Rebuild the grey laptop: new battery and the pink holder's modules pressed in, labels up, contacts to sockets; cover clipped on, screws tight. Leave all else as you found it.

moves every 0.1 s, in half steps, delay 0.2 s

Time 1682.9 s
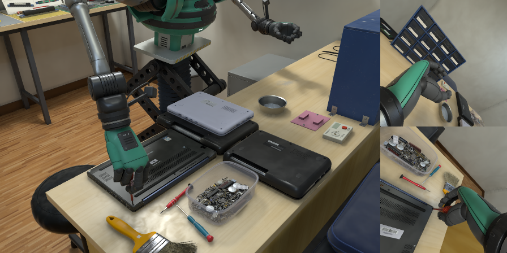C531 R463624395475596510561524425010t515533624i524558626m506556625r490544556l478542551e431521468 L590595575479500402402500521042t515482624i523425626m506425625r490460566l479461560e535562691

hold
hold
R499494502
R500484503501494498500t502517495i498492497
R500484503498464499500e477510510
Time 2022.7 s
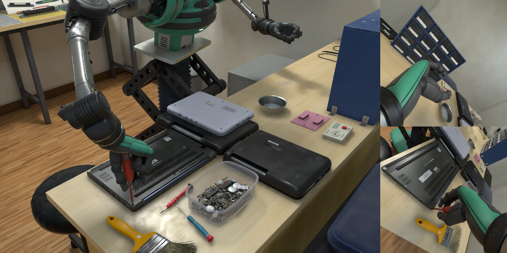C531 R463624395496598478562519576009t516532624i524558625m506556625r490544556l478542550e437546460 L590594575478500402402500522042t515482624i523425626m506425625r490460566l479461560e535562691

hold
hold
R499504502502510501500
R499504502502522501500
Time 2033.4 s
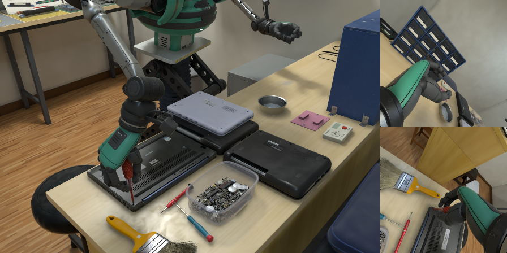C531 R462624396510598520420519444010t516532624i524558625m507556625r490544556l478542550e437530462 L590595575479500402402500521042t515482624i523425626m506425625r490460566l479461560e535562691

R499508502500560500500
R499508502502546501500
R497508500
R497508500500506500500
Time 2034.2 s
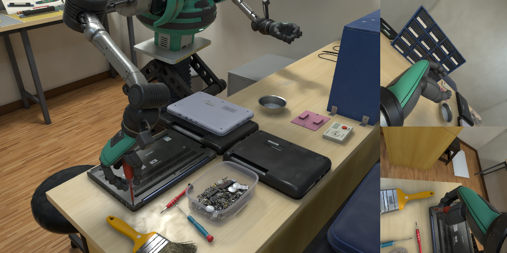C531 R462624396518598512402520489010t516532624i524558625m507556625r490544556l478542550e436543460 L590595575479500402402500521042t515482624i523425626m506425625r490460566l479461560e535562691

R499508502500508500500
R499508502500524500500
R497508503502540501500
R497508503502554501500
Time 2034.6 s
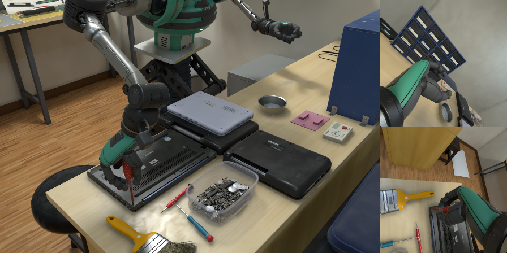C531 R462624396519598512402520491010t516532624i524558625m507556625r490544556l478542550e436543460 L590595575479500402402500521042t515482624i523425626m506425625r490460566l479461560e535562691

R500510503502560501500
R500508503503560500500
R499508502503546500500
hold
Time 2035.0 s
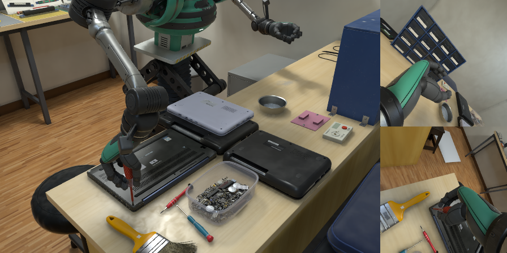C531 R463624396521598504405519526010t516532624i524558625m507556625r490544556l478542550e443540458 L590595575479500402402500521042t515482624i523425626m506425625r490460566l479461560e535562691

R499508502500506500500
hold
R497508500
hold
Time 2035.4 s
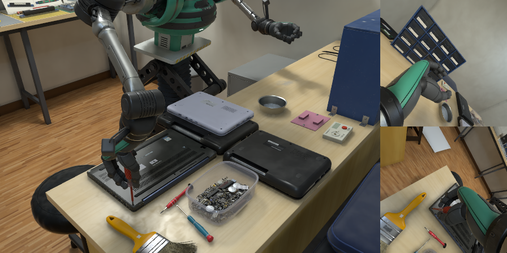C531 R463624396522598500413520544010t516532624i524558625m507556625r490544556l478542550e446539457 L590595575479500402402500521042t515482624i523425626m506425625r490460566l479461560e535562691

R497508500502508501500
R499508502502524501500
R500508500502540501500
R500508500503554500500
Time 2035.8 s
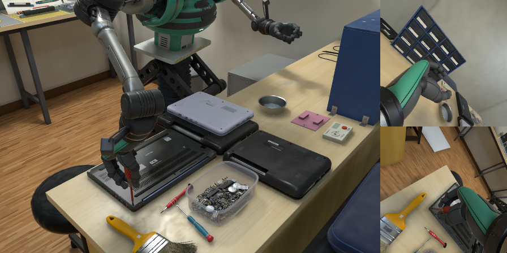C531 R463624396522598500414520546010t516532624i524558625m507556625r490544556l478542550e446539457 L590595575479500402402500521042t515482624i523425626m506425625r490460566l479461560e535562691

R499508502501560498500
R499508502500560500500
R497508500502546501500
hold
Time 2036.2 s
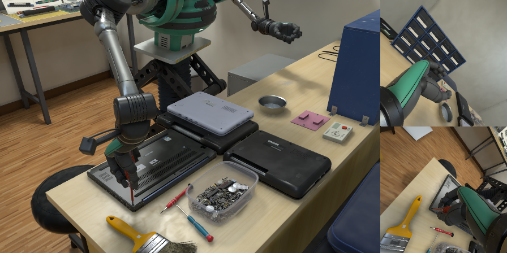C531 R463624396521598492435520573010t516532624i524558625m507556625r490544556l478542550e450540456 L590595575479500402402500521042t515482624i523425626m506425625r490460566l479461560e535562691

R498508499502506501500
hold
R497508500
R497508500500508500500
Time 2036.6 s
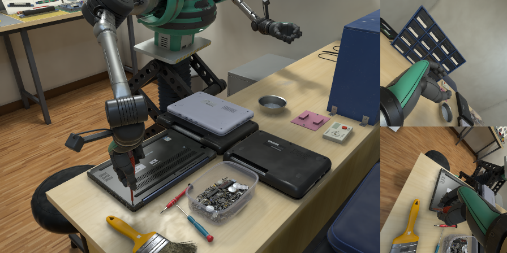C531 R463624396519598488451519585010t516532624i524558625m507556625r490544556l478542550e451541455 L590595575479500402402500521042t515482624i523425626m506425625r490460566l479461560e535562691

R498508499500524500500
R498506499500540500500
R498508499502554501500
R498508499502560501500
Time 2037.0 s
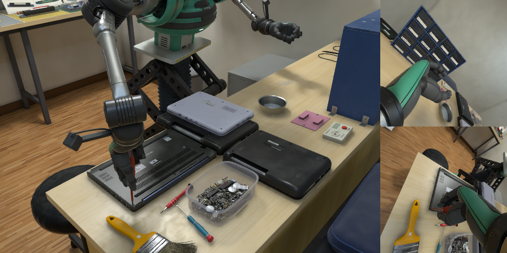C531 R463624396518598487458520589010t516532624i524558625m507556625r490544556l478542550e451542455 L590595575479500402402500521042t515482624i523425626m506425625r490460566l479461560e535562691

R498506499500560500500
R498506499500546500500
hold
R498506499500506500500
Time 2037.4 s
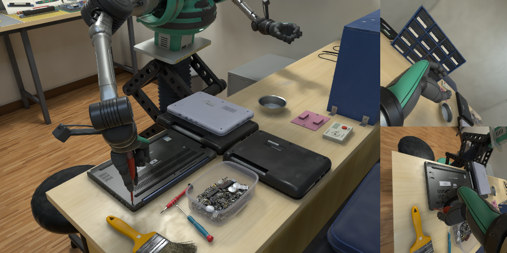C531 R463624396511598481496520598010t516532624i524558625m507556625r490544556l478542550e450543456 L590595575479500402402500521042t515482624i523425626m506425625r490460566l479461560e535562691

hold
hold
R497494500
R497482500500492500500
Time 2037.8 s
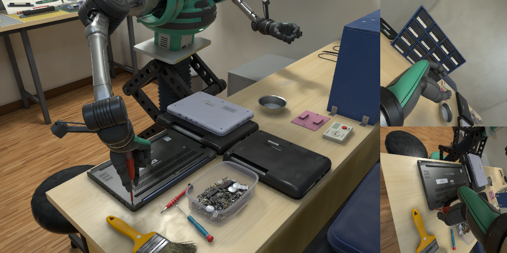C531 R463624396509598480506520598010t516532624i524558625m507556625r490544556l478542550e449543456 L590595575478500402402500522042t515482624i523425626m506425625r490460566l479461560e535562691

R498482499500458500500
R498492499500418500500
R500498500499398502500
R501500498499394502500
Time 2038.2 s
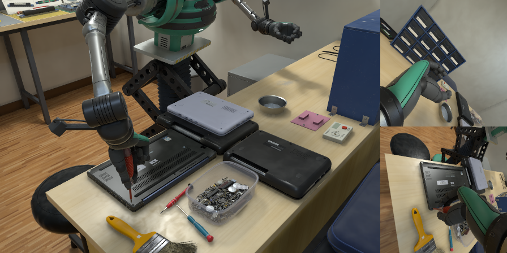C531 R463622395512598481494520598010t516532624i524558625m507556625r490544556l478542550e448542456 L590594574478500402402500522042t515482624i523425626m506425625r490460566l479461560e535562691

R500498497497394500500
R500498497497394500500e466490511
R500498497498396499500
R497500497499402502500e444522519
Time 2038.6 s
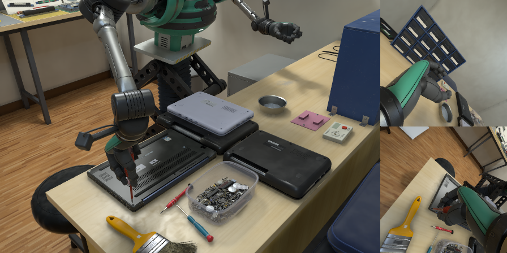C531 R463622396521598494428520567010t516532624i524558625m507556625r490544556l478542550e449538456 L590595575479500402402500521042t515482624i523425626m506425625r490460566l479461560e535562691

R500500497499420502500
R504500498498440499500e466512514 Le500502500
R504500498498452499500
R501498498497456500500
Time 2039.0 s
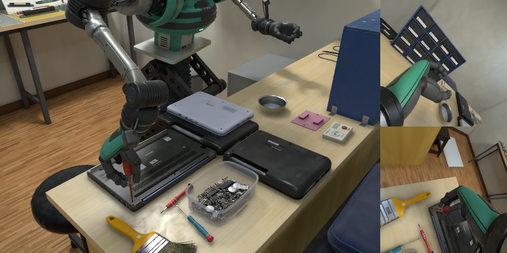C531 R463622396520597509402520505010t516532624i524558625m507556625r490544556l478542550e438541460 L590594575478500402402500522042t515482624i523425626m506425625r490460566l479461560e535562691

R499500502499446502500
R498500499500424500500t502518494i498493498
R500498497498404499500
R500498497498396499500
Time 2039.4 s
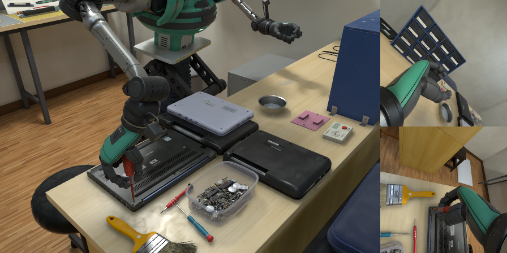C531 R463622395516598516407520469010t516532624i524558625m507556625r490544556l478542550e436535462 L590595575479500402402500521042t515482624i523425626m506425625r490460566l479461560e535562691

R498498499498396499500
R501500498500396497500
R501500498500396497500
R501500498498402499500
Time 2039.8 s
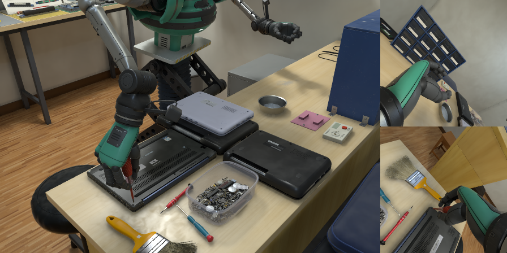C531 R462622395502597523452521415010t517532624i524559626m507556625r490544556l478542550e434523466 L590594575479500402402500521042t515482624i523425626m506425625r490460566l479461560e535562691

R501498498497412497500
R501498498498446499500
R500500497498480499500
R500500500500496500500
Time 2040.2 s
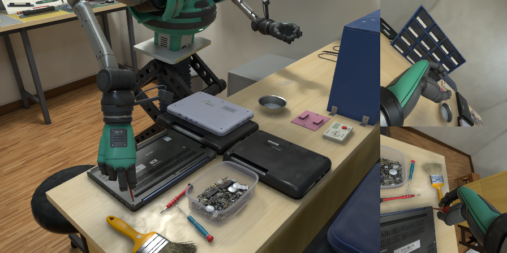C531 R462622395487597519519521404010t517532624i524559626m507556625r490544556l478542550e429521470 L590594575478500402402500522042t515482624i523425626m506425625r490460566l479461560e535562691

hold
hold
R499500502500538500500
R499500502502576501500
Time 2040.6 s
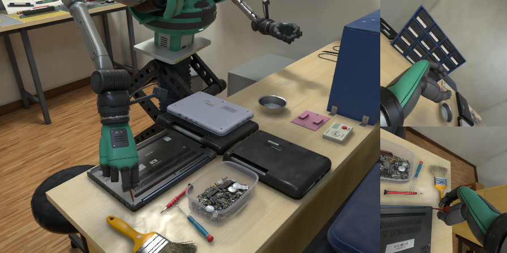C531 R462622395486597517528521406010t517532624i524559626m507556625r490544556l478542550e428522470 L590595575478500402402500522042t515482624i523425626m506425625r490460566l479461560e535562691

R499502502500596503500
R500502500500604503500
R500502500500612503500e517538475
R500502500502614501500
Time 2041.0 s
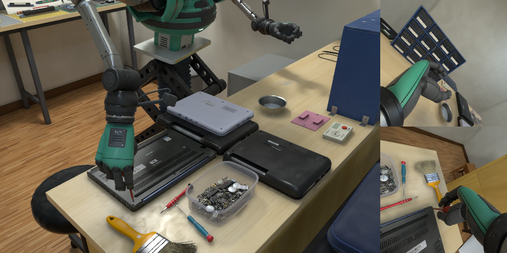C531 R462622395494597522485521403010t517532624i524559626m507556625r490544556l478542550e433520468 L590595575479500402402500521042t515482624i523425626m506425625r490460566l479461560e535562691

R499502502502590501500
R499500502502546501500
hold
hold
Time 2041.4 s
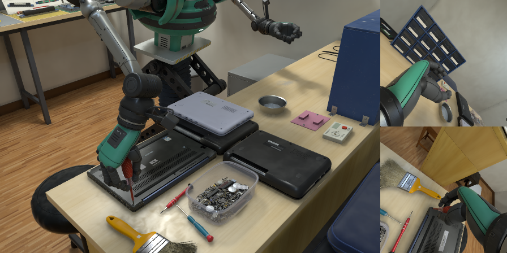C531 R462623395510597520423520440010t517532624i524559626m507556625r490544556l478542550e436528463 L590594575479500402402500521042t515482624i523425626m506425625r490460566l479461560e535562691

hold
R499502504t501521493i498490497m499493497
R498506506t501521492i498490496m499493496
R499506504
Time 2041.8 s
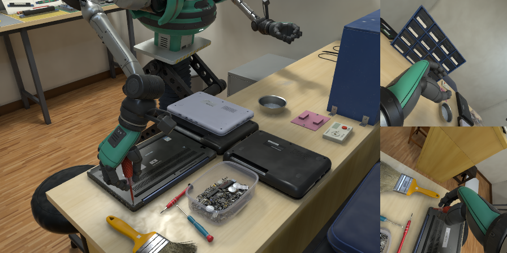C531 R462623395511597520419520444010t517532624i524559626m507556625r490544556l478542550e436529463 L590594575479500402402500521042t515482624i523425626m506425625r490460566l479461560e535562691

R502504501
Rt501521492
R500500500
hold
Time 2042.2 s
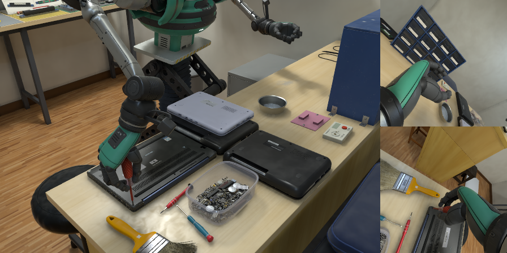C531 R462624396511597520419520444010t516533624i524559625m506556624r490544556l478542550e436529463 L590594575479500402402500521042t515482624i523425626m506425625r490460566l479461560e535562691

hold
R501500498
hold
R500500497
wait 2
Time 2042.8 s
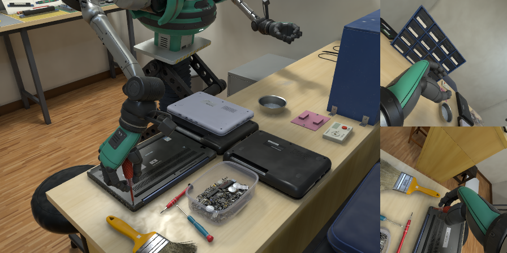C531 R463624396511597520419520444010t516533624i524559625m506557624r490544556l478542550e436530463 L590594575478500402402500522042t515482624i523425626m506425625r490460566l479461560e535562691

hold
hold
Rt500521493
hold
hold
R502500501
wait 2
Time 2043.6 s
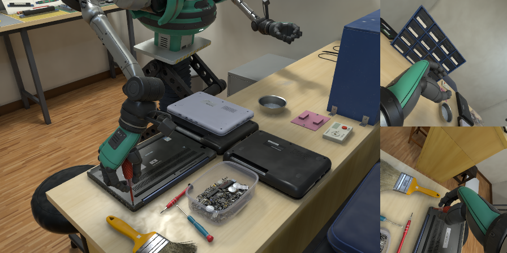C531 R462624396511597520419520444010t516533624i524559625m506557624r490544556l478542550e436530463 L590595575479500402402500521042t515482624i523425626m506425625r490460566l479461560e535562691

hold
R500506500
R500510500
hold
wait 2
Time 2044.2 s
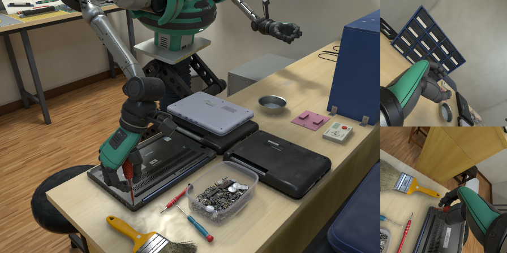C531 R463624396511597520419520444010t516533624i524559625m506557624r490544556l478542550e436530463 L590594575479500402402500521042t515482624i523425626m506425625r490460566l479461560e535562691

R499510502502512501500
R499510502502524501500
R499510502500528500500
R497512500500526500500
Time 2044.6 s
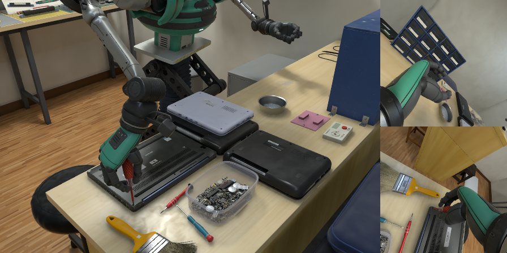C531 R463624396511598519416520449010t516533624i524559625m506557624r490544556l478542550e436531462 L590595575479500402402500521042t515482624i523425626m506425625r490460566l479461560e535562691

R497512500502518501500
hold
hold
R499510502501512498500
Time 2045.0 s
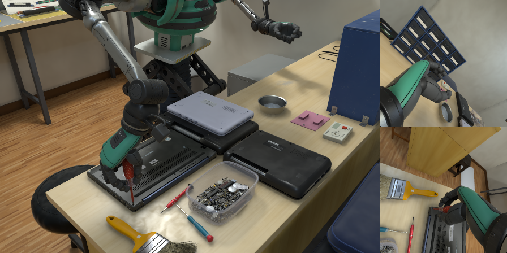C531 R463624396514598517410519462010t516533624i524559625m506556624r490544556l478542550e436535461 L590595575479500402402500521042t515482624i523425626m506425625r490460566l479461560e535562691

R499510502501524498500
R500510500502528501500
R500510500502526501500
R499510502500518500500
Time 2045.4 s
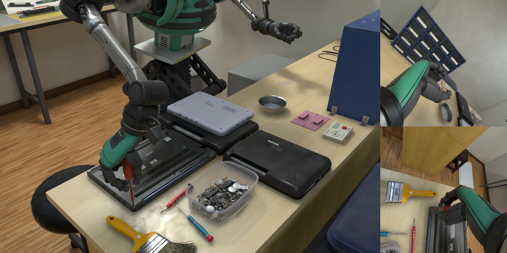C531 R463624396516597515406520472010t516533624i524559625m506556624r490544556l478542550e436537461 L590595575478500402402500522042t515482624i523425626m506425625r490460566l479461560e535562691

hold
hold
R498510499500512500500e490544502
R498510499500522500500e488574506
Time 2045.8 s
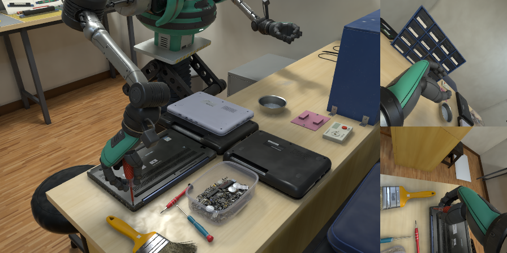C531 R463624396517598514404520482010t516533624i524559625m506557624r490544556l478542550e436542461 L590595575478500402402500522042t515482624i523425626m506425625r490460566l479461560e535562691

R497510500500528500500e497576503
R497510500502528501500
R500510500502518501500
hold
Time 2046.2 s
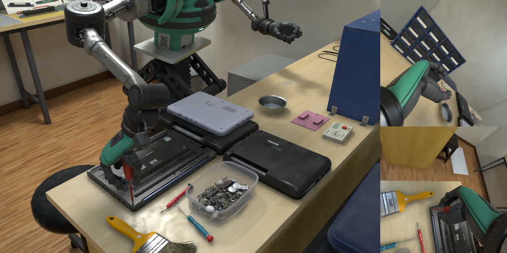C531 R463625396519598511402520497010t515533624i524558625m506556624r490544556l478542550e434552462 L590594575479500402402500521042t515482624i523425626m506425625r490460566l479461560e535562691

hold
R499510502500512500500
R499510502500524500500
R499510502500528500500
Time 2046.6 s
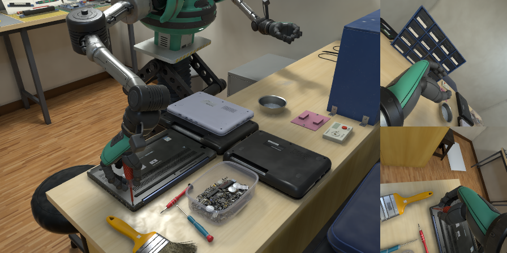C531 R463625396520598510402519503010t515533624i524558625m506557624r490544556l478542550e435557462 L590595575479500402402500521042t515482624i523425626m506425625r490460566l479461560e535562691

R500510503502526501500
R499510502502518501500
Rt500521492m500494498
hold
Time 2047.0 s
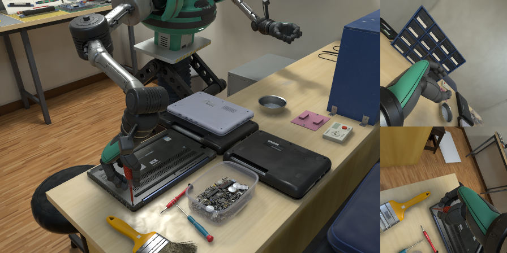C531 R463625396521598506404520520010t515533624i524558625m506556624r490544556l478542550e437561462 L590595575479500402402500521042t515482624i523425626m506425625r490460566l479461560e535562691

hold
R500508503500512500500
R500508503501522498500
R500508503503528500500
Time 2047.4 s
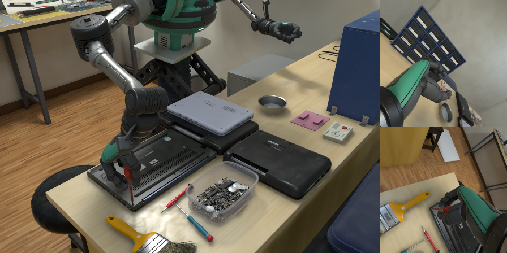C531 R463625396521598505405520524010t515533624i524558625m506556625r490544556l478542550e438561461 L590595575479500402402500521042t515482624i523425626m506425625r490460566l479461560e535562691

R500508503502528501500
R500508503502518501500
hold
hold
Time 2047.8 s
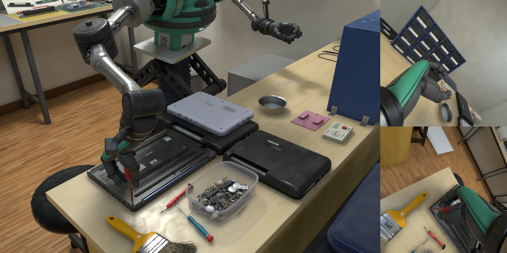C531 R463625396522597501411520541010t515533624i524558625m506556625r490544556l478542550e439563461 L590595575479500402402500521042t515482624i523425626m506425625r490460566l479461560e535562691

R502510501502512501500
R502510501502524501500e511504496
R502510501503528500500e511500496
R502510501501526498500
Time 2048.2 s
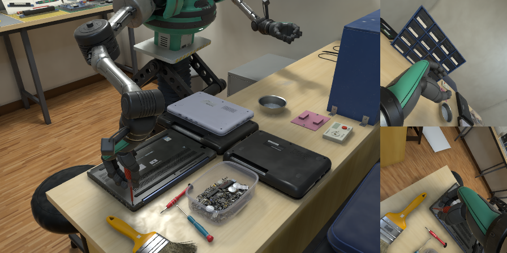C531 R463625396522598500414520547010t515533624i524559625m506556625r490544556l478542550e440564461 L590594575479500402402500521042t515482624i523425626m506425625r490460566l479461560e535562691

R502510501500518500500
hold
hold
R500510500503500500500
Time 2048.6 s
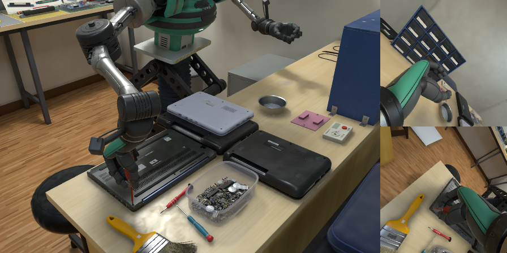C531 R463625396522598496422520560010t515533624i524558625m506557625r490544556l478542550e442564460 L590594575479500402402500521042t515482624i523425626m506425625r490460566l479461560e535562691

hold
hold
R502510501500510500500
R502510501500522500500
